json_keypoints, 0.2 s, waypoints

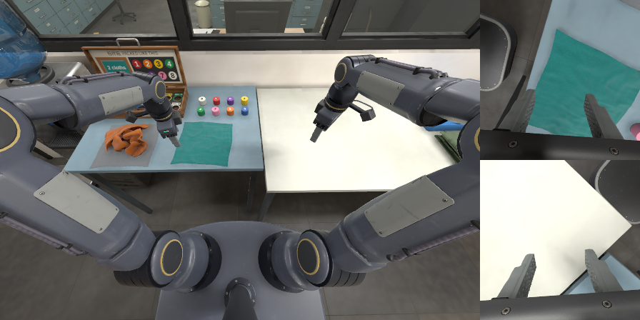R 443 -279 1011, 0 -1 -100, -72 70 0, 60. L 459 240 972, 9 0 -100, 96 27 8, 60. Base. Head 0 58. Camera 41 1 1474, 53 0 -85, 0 -100 0
{"right": {"points": [442.8, -278.7, 1131.3, 471.2, -307.1, 1011.3, 414.0, -251.6, 1011.2]}, "left": {"points": [448.2, 240.5, 1091.7, 496.8, 250.6, 975.5, 420.4, 229.4, 968.9]}, "base": [0.0, 0.0, 0.000], "head": [-0.001, 1.011]}

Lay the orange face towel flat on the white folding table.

{"right": {"points": [442.7, -278.9, 1131.2, 471.2, -307.2, 1011.3, 414.3, -251.3, 1011.1]}, "left": {"points": [447.4, 239.9, 1091.7, 497.0, 250.4, 975.8, 420.6, 229.3, 968.6]}, "base": [0.6, 13.2, 0.000], "head": [-0.014, 1.011]}
